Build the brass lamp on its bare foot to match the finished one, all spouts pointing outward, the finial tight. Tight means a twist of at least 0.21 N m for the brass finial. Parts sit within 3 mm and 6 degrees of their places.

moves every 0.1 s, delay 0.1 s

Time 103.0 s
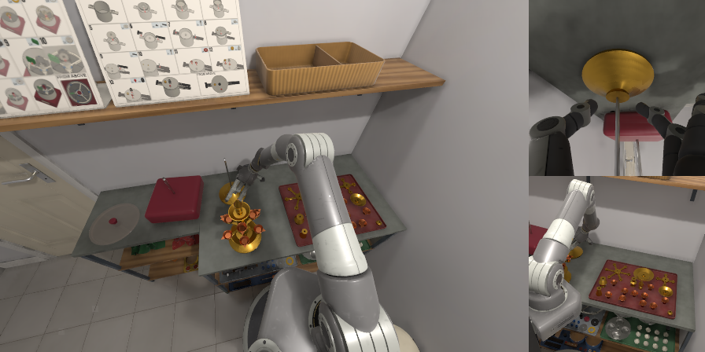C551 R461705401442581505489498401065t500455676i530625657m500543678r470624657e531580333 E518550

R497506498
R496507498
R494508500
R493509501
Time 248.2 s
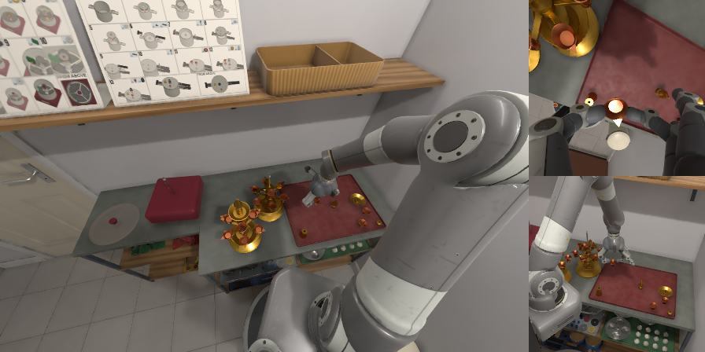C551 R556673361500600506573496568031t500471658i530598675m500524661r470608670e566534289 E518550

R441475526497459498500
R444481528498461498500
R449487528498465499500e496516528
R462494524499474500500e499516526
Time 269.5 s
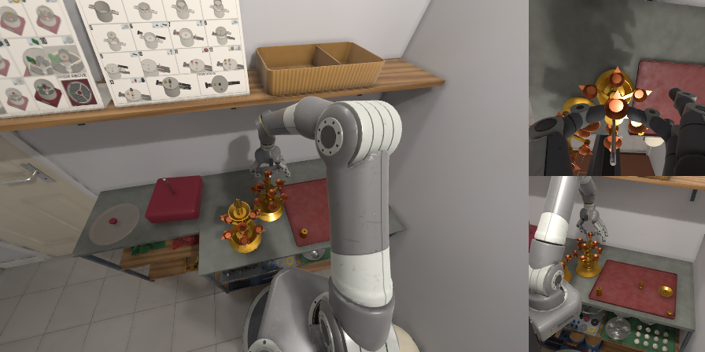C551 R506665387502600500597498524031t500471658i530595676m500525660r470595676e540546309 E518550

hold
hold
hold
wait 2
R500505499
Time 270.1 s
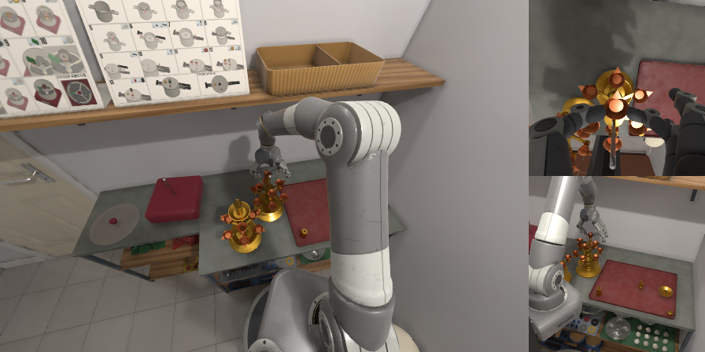C551 R506665388501600500597499524031t500471658i530595676m500525660r470595676e540546309 E518550

R499509499
R499511499
R500510499
hold
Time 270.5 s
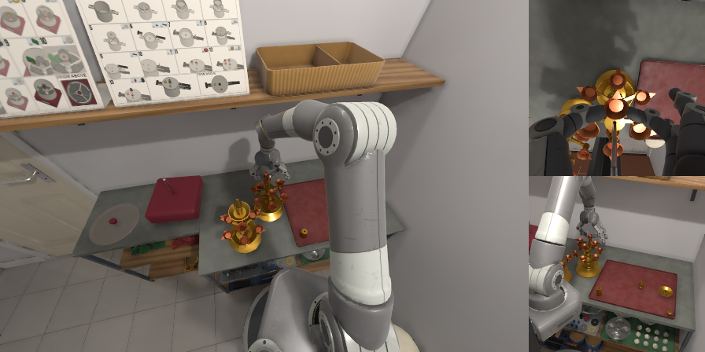C551 R506670387501600500597499524031t500471658i530595676m500525660r470595676e539548311 E518550

R500501500
hold
hold
hold
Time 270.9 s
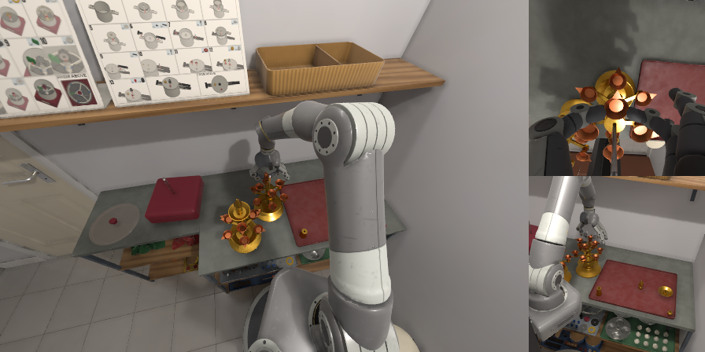C551 R506670387501600501597499524031t500471658i530595676m500525660r470595676e539548311 E518550

R500500500t500503499m500495498
R500499500t500500501m500499500
Rt500498500m500502500
R500499500t500497500m500503500
R500498500t500495500m500505500
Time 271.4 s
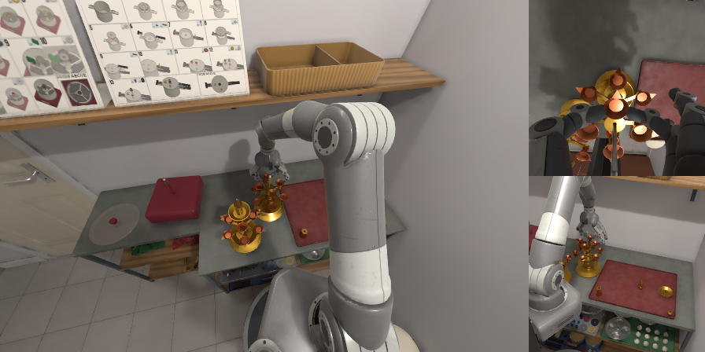C551 R506669387501600500597499524034t500469658i530595676m500527660r470595676e539548311 E518550

R501497500t500494500i500511495m500508500r500511494
R500493501i500520489m500506500r500517491
R500489501i500517490r500517490
R501490496i500515490r500515490
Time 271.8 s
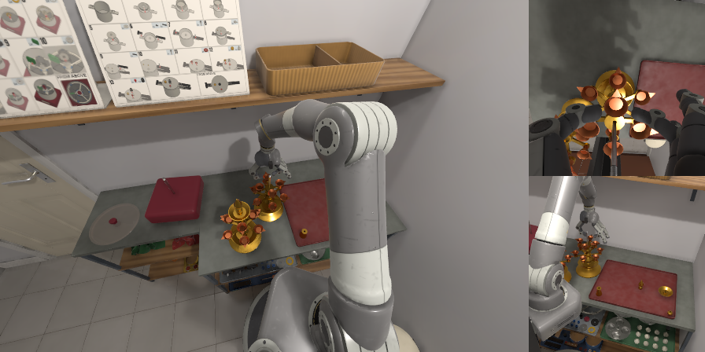C551 R506666387501600501597499524046t500464658i530611667m500534660r470610668e539547309 E518550

R504494487499499500500t500499500i500511492r500513490
R507495473499497500500i500509493r500510492
R511495458499494500500i500506495r500506495
R515497445498490500500i500504497
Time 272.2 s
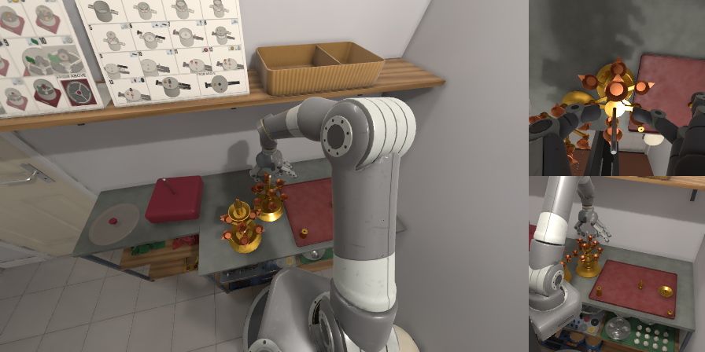C551 R509664376501600500596499529047t500464658i530622659m500534660r470623658e542540301 E518550

R518500438498486499500r500502499
R521505437498482499500
R524510437498478499500
R530517443499473499500
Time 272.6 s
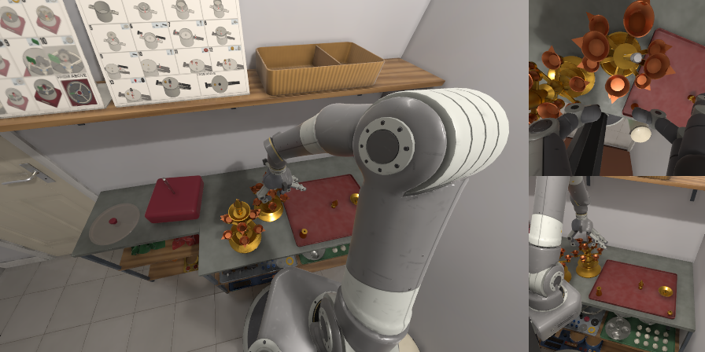C551 R518666349503600499584498554047t500464658i530625657m500534660r470625657e546530283 E518550

R537524451499469500500
R544532466499468501500
R549538481500470501500
R551543495501474501500
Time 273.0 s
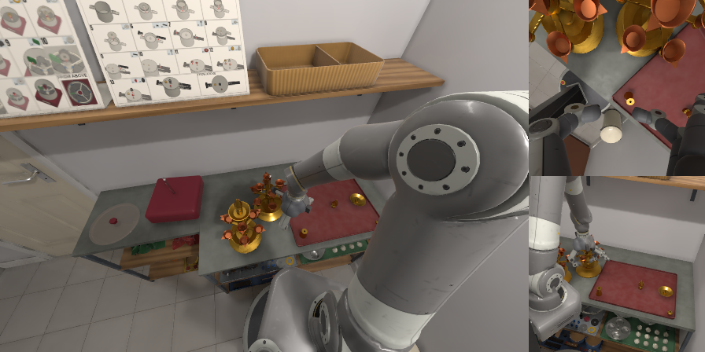C551 R537680333502600501550499587047t500463658i530625657m500534660r470625657e552529280 E518550

R547545505501480501500e531520540
R534546508500488501500e525525545
R520544507500494500500e511526544
R509533504501498499500e499521533
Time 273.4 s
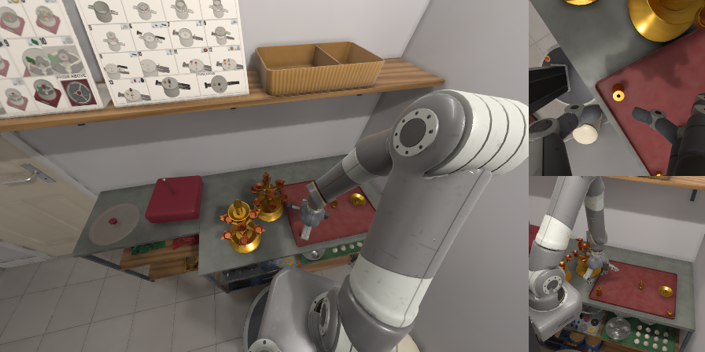C551 R552700335499600501530500595047t500463658i530625657m500534660r470625657e563539299 E518550

R502521502
R500509501
hold
hold
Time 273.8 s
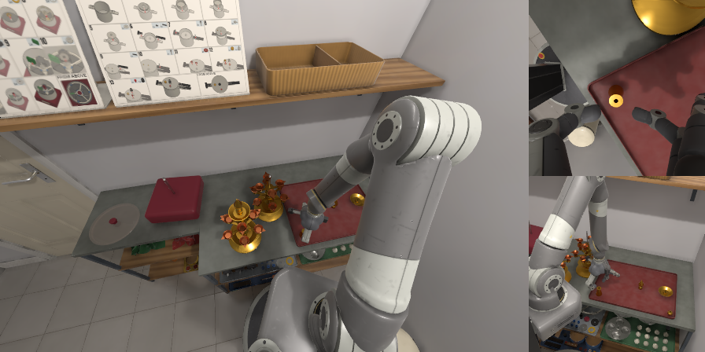C551 R553706336500600502530499595047t500463658i530625657m500534660r470625657e561543304 E518550

hold
hold
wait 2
R500509500t500504500m500495500
R500517500
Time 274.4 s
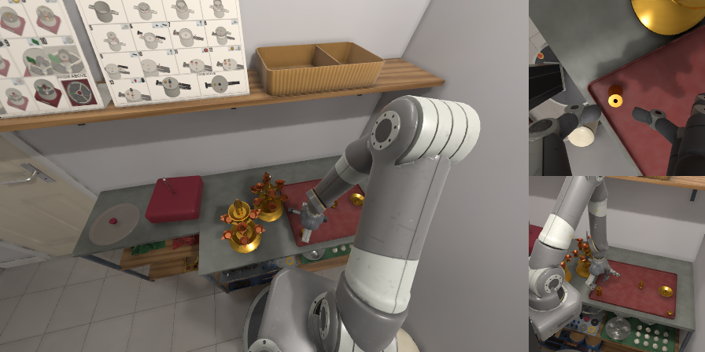C551 R553706336500600502530498595047t500463658i530625657m500534660r470625657e561544306 E518550

R500520500m500495500
R500518500t500505500m500497500
R500511500t500503499i500499500m500497499r500499501
Rt500503500i500500499m500499500r500500499
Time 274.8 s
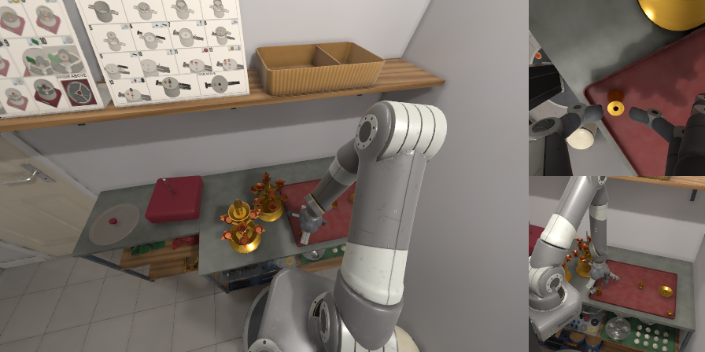C551 R553714336500600501530499595037t500468658i530624657m500528660r470625657e558549313 E518550

Rt500501499i500499500m500497499r500499500
Rt500501500i500502499m500500501r500501499
Rt500503500m500496500
Rt500504500m500495500
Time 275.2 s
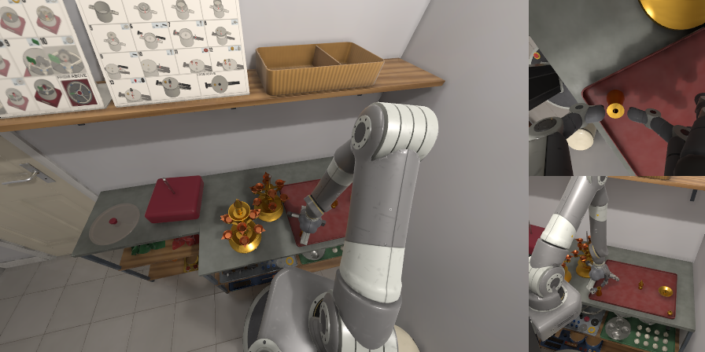C551 R553714336500600502530498595034t500470658i530625657m500527660r470625657e558549313 E518550

Rt500505500m500495500
Rm500495500
Rt500504500m500495500
Rt500499500m500495500
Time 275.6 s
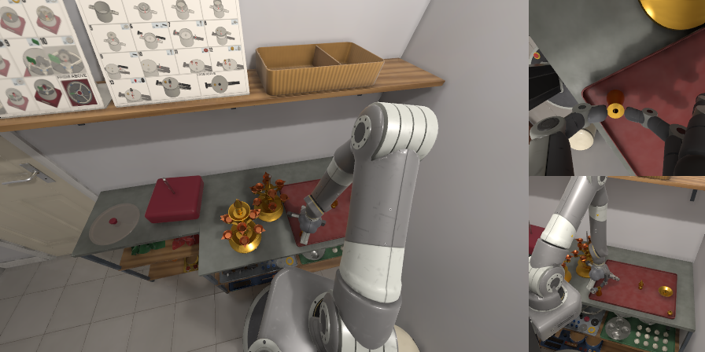C551 R553714336500600502530498595023t500474658i530625657m500521660r470625657e558549313 E518550

Rt500499499m500499499
Rt500502498i500498502m500495497r500497503
R500499499i500496504m500496497r500493506
R500493499t500504499i500495504m500495498
R500484500i500495504
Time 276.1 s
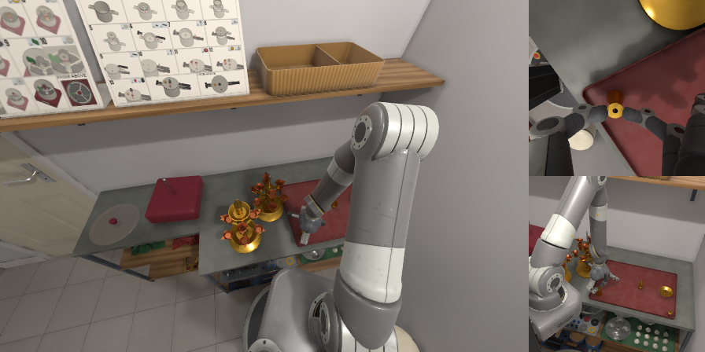C551 R553714336500600502530498595019t500475657i530622659m500517659r470621660e558548311 E518550

R499468503500499500500t500504499i500495504m500496499r500495504
R496453505500498500500i500493505m500494498r500494505
R492442509500496501500t500505498i500492506m500493498r500493505
R489437514500496501500t500506498i500493505m500492497r500496503
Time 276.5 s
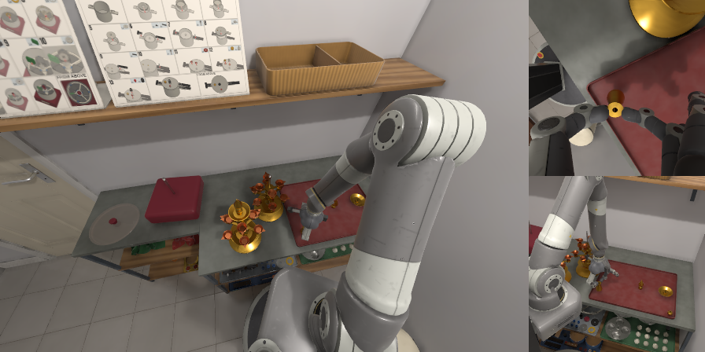C551 R552698338500600502528498596018t500476658i530615665m500517660r470615665e562536294 E518550

R486436518499496501500t500507497i500493505m500491496
R482436520499496502500t500507497i500494504m500489495r500496502
R479438522499496502500t500508496i500495503m500488494
R477440524500496502500i500496502r500495503
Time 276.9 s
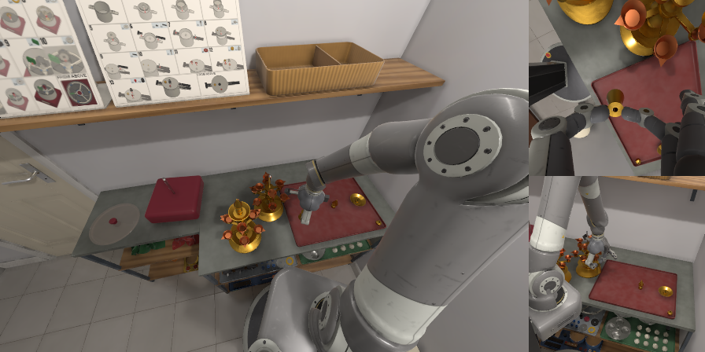C551 R545670345499600503522498598018t500476658i530607671m500517661r470609669e559528276 E518550

R474442527500497501500i500496502m500487493r500492504
R470445529499497501500i500495503r500492505
R465450533499497501500i500494503r500493504
R461457536500496501500r500494503
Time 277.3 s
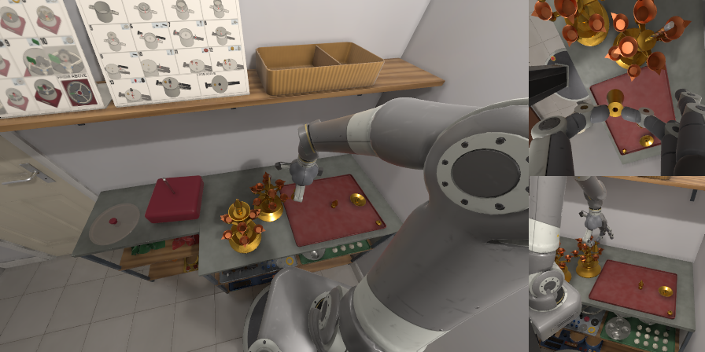C551 R533645357498600502517498599017t500476658i530602673m500517661r470601674e555527273 E518550

R457468536500496500500r500497501
R456481534499496499500i500497501r500498501
R463494528500496498500i500497501r500498501
R473503519500497498500
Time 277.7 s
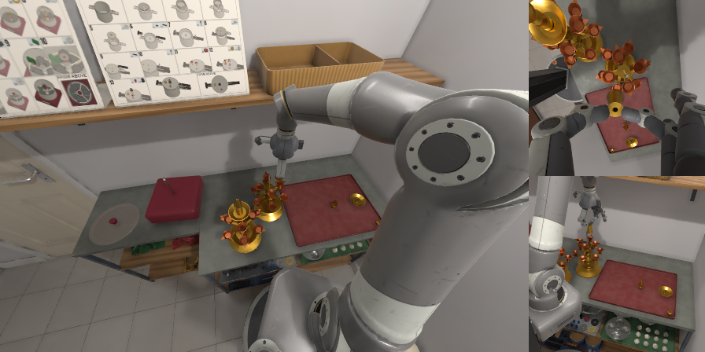C551 R514633372499600501511499599017t500476658i530596676m500517661r470597676e553532287 E518550

R486507509
R496508503
R500505500
hold
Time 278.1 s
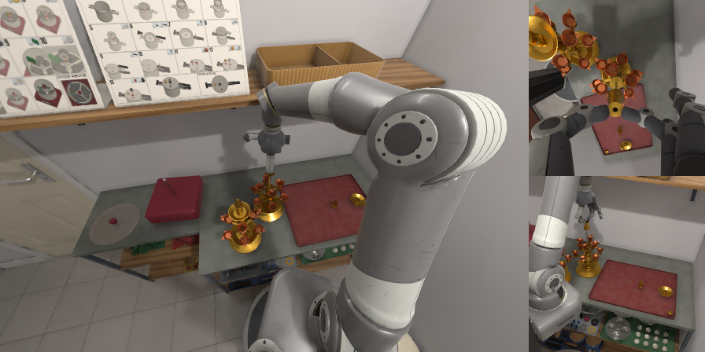C551 R509636376500600501509499600017t500476659i530595676m500517661r470595676e552534292 E518550

hold
hold
hold
hold
hold
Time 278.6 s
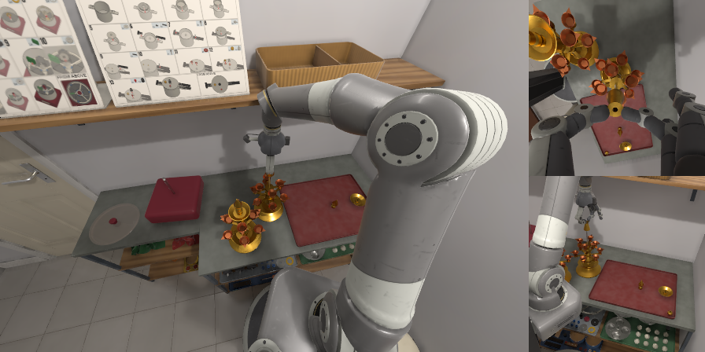C551 R509636376500600501509499600017t500476659i530595676m500517661r470595676e552534292 E518550

R500504501
R500508502e504504507
R500511501
R501512500
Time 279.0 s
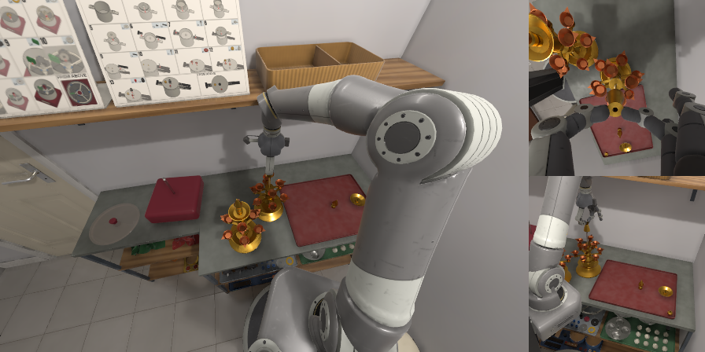C551 R509639376500600501509499600017t500476659i530595676m500517661r470595676e553535294 E518550

R500515499
R500519500
R500525501
R500529500
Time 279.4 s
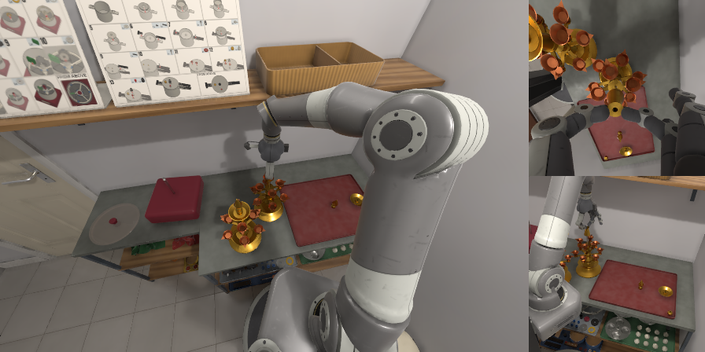C551 R509648376500600501509499600017t500476658i530595676m500517661r470595676e553537298 E518550

R500530499
R500528500
R500522500
R500515499
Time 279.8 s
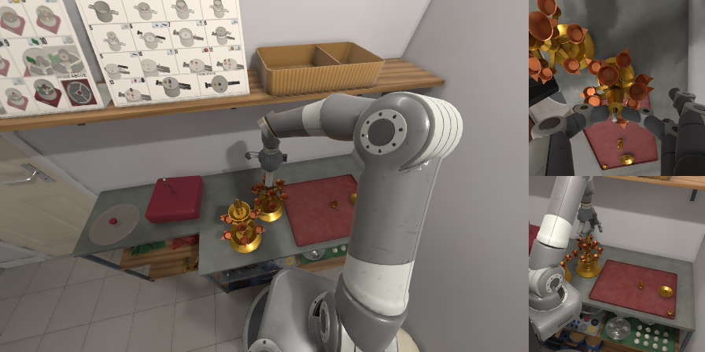C551 R509661376500600501509499600017t500476658i530595676m500517661r470595676e553541303 E518550

R501506499
R501501500
hold
hold
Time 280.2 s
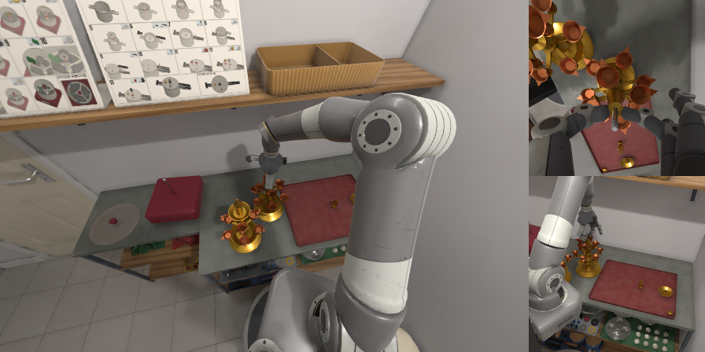C551 R509663376500600501509499600017t500476658i530595676m500517661r470595676e553541304 E518550

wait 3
Rt500504498m500493497
R500499500t500501500m500499500
R500498500t500498500m500502500
Rt500497500m500503500
R500498500t500495500m500505500
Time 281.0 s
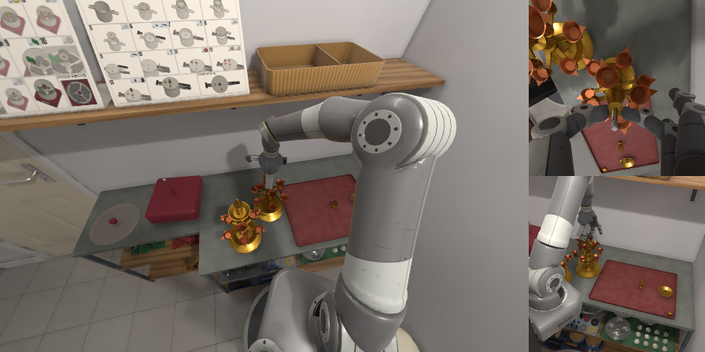C551 R509662376500600501509499600019t500475659i530595676m500518661r470595676e553541303 E518550

R500497500t500493500i500509496m500510500r500508496
R500495500t500496499i500519490m500508499r500517491
R500492500i500519489r500518489
R500491500i500515490r500514490
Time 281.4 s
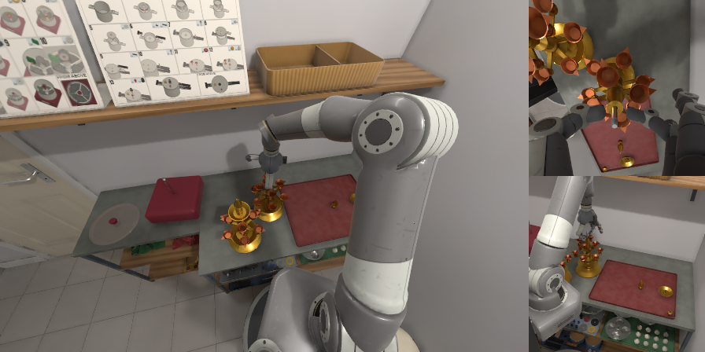C551 R509661376500600501509499600033t500470658i530608670m500526660r470607671e553541302 E518550

R500491500i500510492r500510492
Ri500509492r500511491
hold
Rt500501500i500505496r500505496
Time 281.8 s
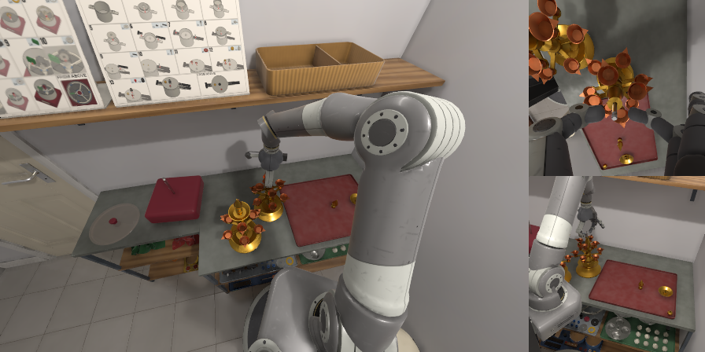C551 R509658376500600501509499600035t500470658i530621660m500527660r470621660e553540301 E518550

hold
Rt500500501
Rt500493508i500495504m500507506r500496504
Rt500474519i500486511m500527518r500485512
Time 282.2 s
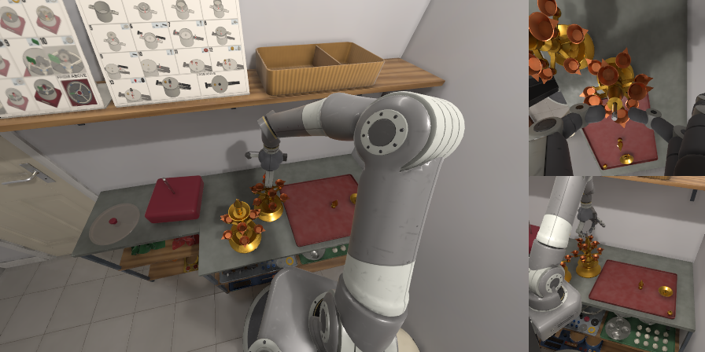C551 R509658376500600501509499600035t500470658i530625657m500528660r470624657e553540301 E518550

Rt500452519i500475517m500549519r500474517
R501499499t500450511i500474516m500553510r500476515
Ri500479511r500482509
Rt500483498r500489505
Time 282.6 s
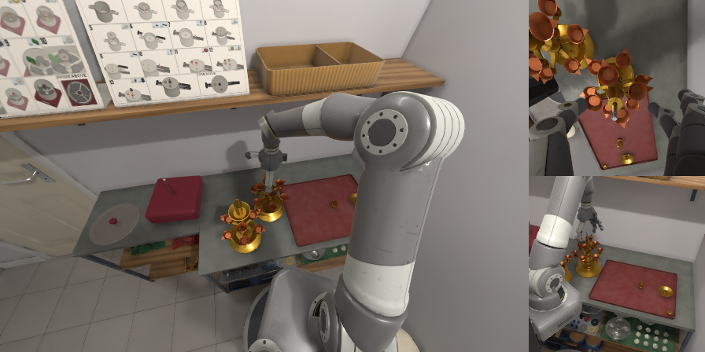C551 R509658376500600501509499600137t500422679i530599675m500582680r470599674e553540301 E518550

Rt500490497m500504499
Rt500494498
R501500500t500501498i500495500m500496499r500494500
R507502500t500511499i500487500m500488499r500487500
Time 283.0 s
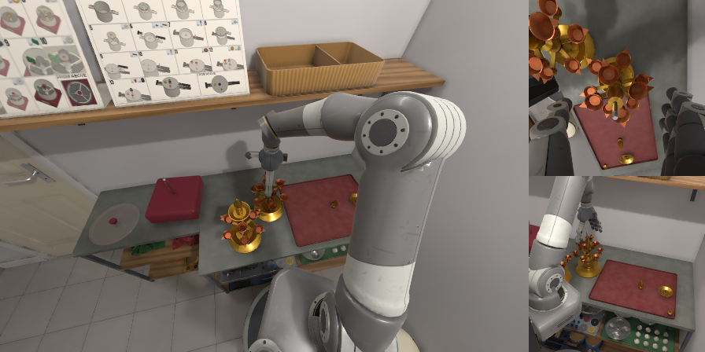C551 R509658376500600501509499600153t500408676i530591678m500590679r470591678e553540301 E518550

R516504499t500511500i500488500r500488500
R531507499t500510500i500489500m500489500r500489500
R545509498500500499500t500507500i500489500m500488500r500489500
R557512499500501499500t500507500i500489500m500488500r500489500
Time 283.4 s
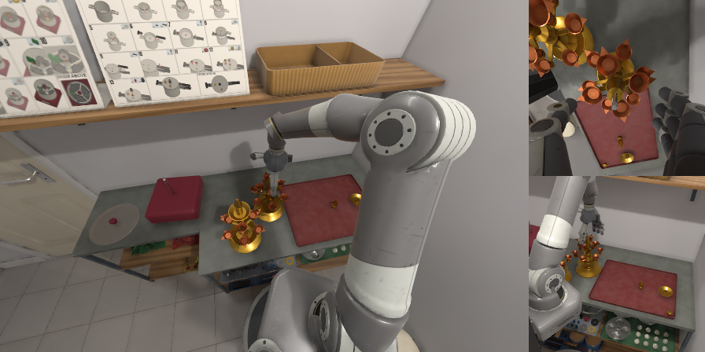C551 R519660376500600501509499600131t500421676i530576678m500575678r470575678e558539299 E518550

R564513499t500506500i500489500m500488500r500489500e526500495
R566514501500501500500t500507499i500489500m500488500r500489500e528503496
R567513502500501500500t500507499i500489500m500488500r500489500
R566512503500502501500t500508499i500489500m500488500r500489500
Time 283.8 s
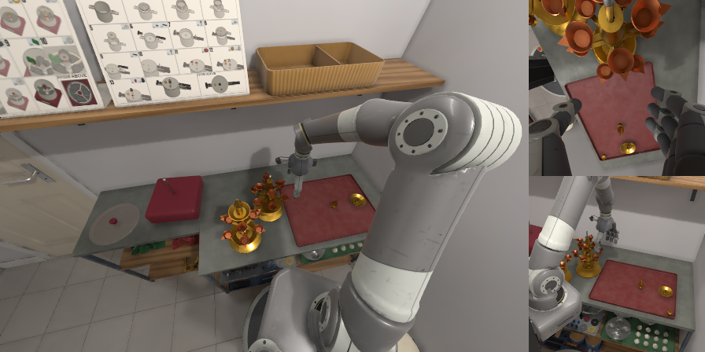C551 R547666376501600501510499599108t500429676i530562678m500560678r470561678e569540297 E518550

R566512504t500509500i500490500m500495500r500490500
R567513505t500510500i500495500m500495500r500495500
R567513507501501500500t500511500i500496500r500496500
R566514509t500511500
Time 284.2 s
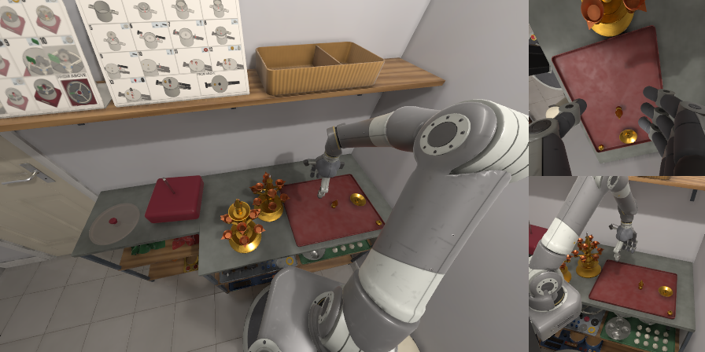C551 R576671378499600501512499599090t500439676i530552678m500551678r470551678e581544298 E518550

R565514509t500501500i500497500m500498500r500497500
R565516509500501500500t500501500i500499500m500499500r500499500e533523507
R564519510t500501500
R564523510t500507500i500498500m500497500r500498500
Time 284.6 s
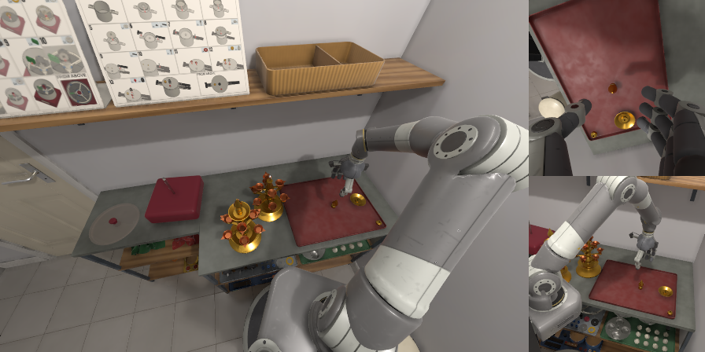C551 R605678383498600501513499599083t500444676i530549678m500549678r470549678e596555302 E518550

R561526510501500499500t500503500i500500499m500500501r500501500
R557532509t500503500i500499500m500499500r500499500
R552538508i500501500m500501500r500501500
R538543505501500498500
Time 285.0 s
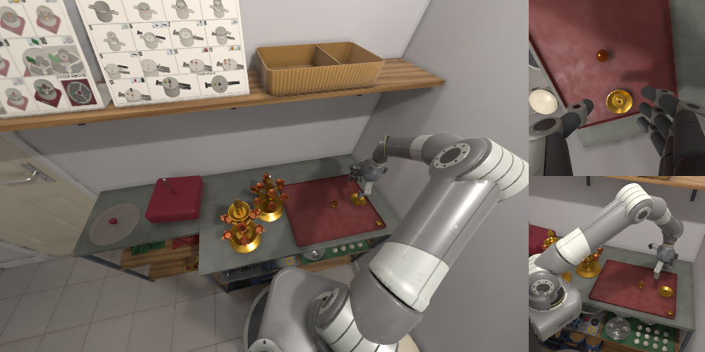C551 R631691387498600501513499599078t500448676i530549678m500548678r470549678e608571308 E518550

R522543504
R508533502
R500521501
R498509501
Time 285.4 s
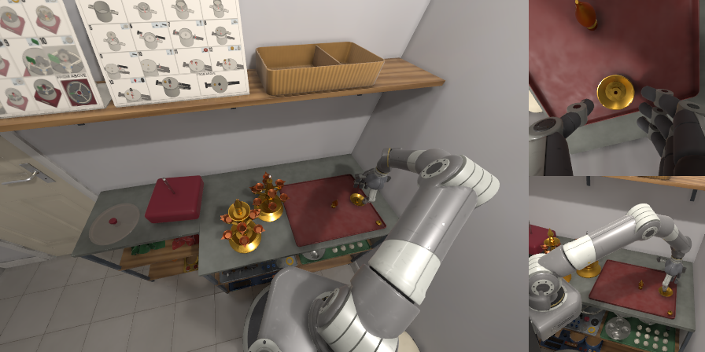C551 R640707388499600502513498599078t500448676i530549678m500549678r470549678e611582311 E518550

hold
hold
R500500500
hold
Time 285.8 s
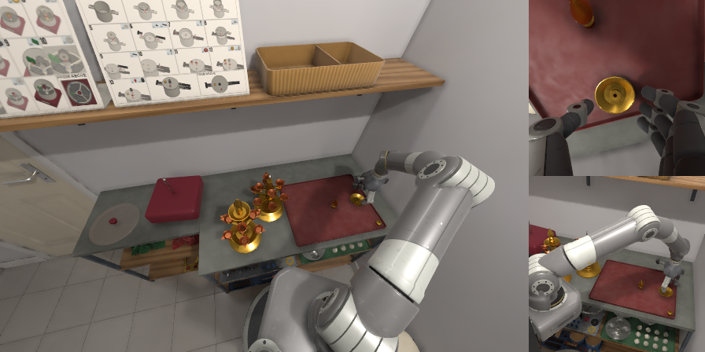C551 R640709388500600502513498599078t500448676i530549678m500549678r470549678e611582312 E518550

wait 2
R499508500
R499516500
R499520500
R500518500
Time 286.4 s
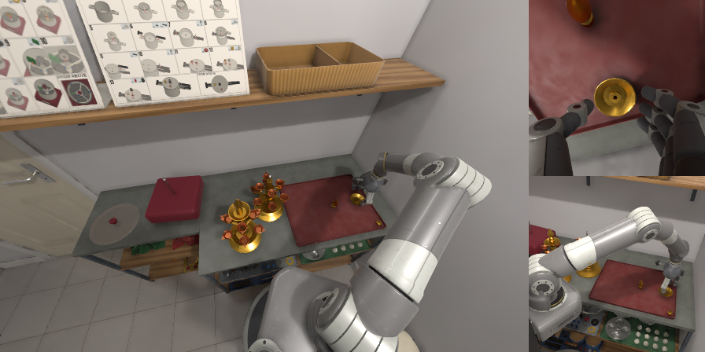C551 R640714388500600502513498599078t500448676i530549678m500549678r470549678e612586313 E518550

R500511500
Re504503497
hold
hold
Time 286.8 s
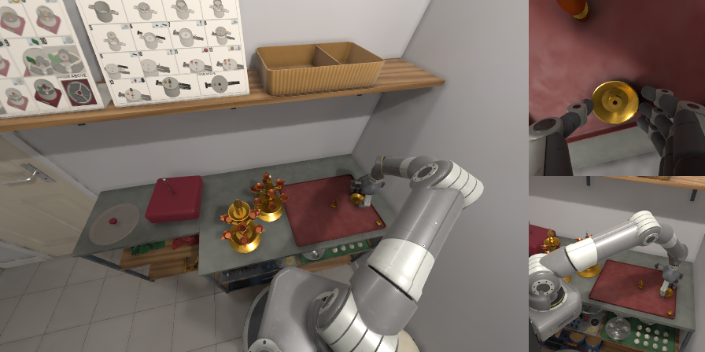C551 R640717388500600502513498599078t500448676i530549678m500549678r470549678e613588313 E518550

Ri500496500m500496500r500496500
Ri500495500m500495500r500495500
R500501500i500495500m500495500r500495500
Ri500495500m500495500r500495500
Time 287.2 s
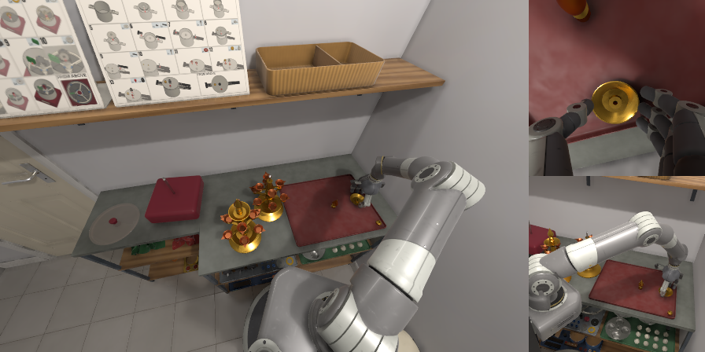C551 R640717388500600502513498599075t500448676i530546678m500546678r470546678e613588313 E518550

Ri500495500m500495500r500495500
Ri500495500m500495500r500495500
Ri500495500m500495500r500495500
Ri500495500m500495500r500495500
